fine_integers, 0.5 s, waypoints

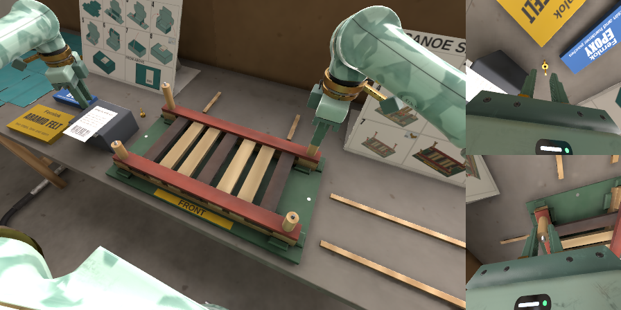R 548 0 935, 0 1 -100, -100 2 0, 20. L 457 651 883, -1 0 -100, 82 57 -1, 28. Base. Head 25 52. Camera 164 32 1294, 56 26 -79, 42 -91 0
54767,-25,93479,-21929,22472,120,1984,45734,65149,88322,-14498,-27806,87,2759,0,0,0,4363,9076

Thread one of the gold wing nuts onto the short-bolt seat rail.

54729,-104,95882,-21881,22506,171,3484,45950,65510,83804,-15372,-27305,164,2759,-2,-7,-1,4358,9076
